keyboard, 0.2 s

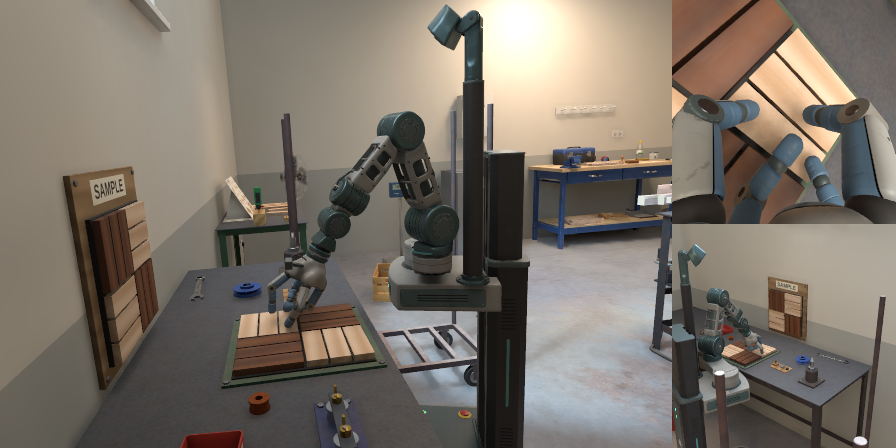R -145 423 1042, -49 87 -8, -16 0 99, 80, tips 0 -49 157, 41 0 158, 0 49 157, 13 0 136. Base. Camera 467, -1 19 98, 100 6 0

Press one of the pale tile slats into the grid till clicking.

> f8 s1
